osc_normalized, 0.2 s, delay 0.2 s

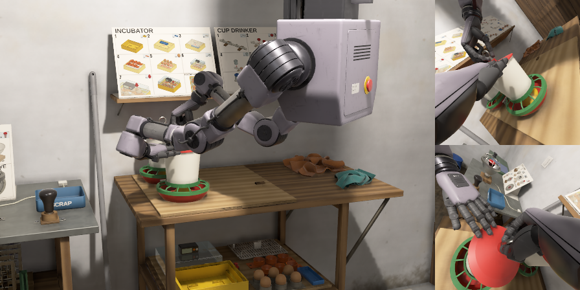R 649 -202 249, 1 1 -100, 90 43 1, 9, tips 15 34 123, 21 54 123, 5 62 126, -12 42 57, -27 39 52. L 637 -73 146, 14 -45 -88, -6 89 -46, 30, tips 55 -104 74, 30 -143 97, 5 -154 101, -20 -145 97, -44 -122 85. Base. Camera -565 1372 641, 54 -81 -21, -83 -56 0

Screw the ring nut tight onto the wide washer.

[0.000, 0.000, 0.000, 0.001, 0.003, -0.222, 1.00, 0.000, 0.000, 0.000, 0.000, 0.000, 0.000, 0.000, 0.000, 0.000, -0.001, 0.008, -0.007, 0.000, 0.000, 0.000, 0.000, 0.000, 0.000, 0.000, 0.000, 0.000, 0.70, 0.000, 0.000, 0.000, 0.000, 0.000, 0.000, 0.000, 0.000, 0.000, 0.000, 0.000, 0.000, 0.000, 0.000, 0.000, 0.000, 0.000, 0.000]
